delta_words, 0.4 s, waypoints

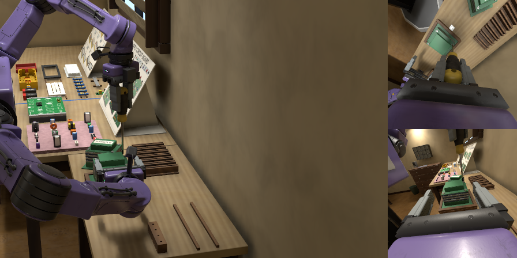R -194 669 1529, -27 0 96, 96 0 27, 94. L -194 551 1675, 0 100 0, 70 0 71, 31. Base. Camera 1591, 1 35 94, 100 -2 0

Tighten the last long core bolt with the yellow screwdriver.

R right 0 L right 1 down 1 away 1 ccw 59 close 31 B500500500
